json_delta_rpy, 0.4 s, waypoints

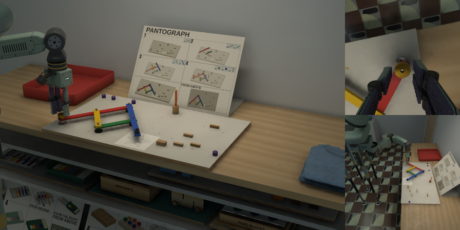R 635 10 67, 1 0 -100, 27 96 0, 36. Base. Camera -768 -976 753, 85 35 -39, 38 -92 0

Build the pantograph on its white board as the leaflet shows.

{"arm": {"position": {"x": 22.3, "y": -1.5, "z": 30.7}, "rotation": {"roll": -3.0, "pitch": -10.3, "yaw": 16.4}, "grip": 0.26}}
